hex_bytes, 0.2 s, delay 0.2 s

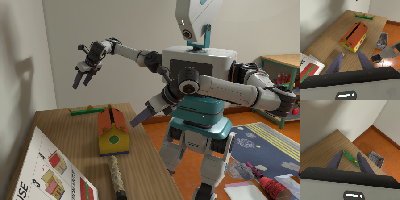R -368 400 1236, -49 80 35, 58 0 81, 59. L -31 387 792, -57 70 43, 60 0 80, 60. Base. Camera 579, 0 36 93, 100 -1 0

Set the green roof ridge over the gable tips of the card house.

77682184E6FF80595989B800800800800800800879800800800
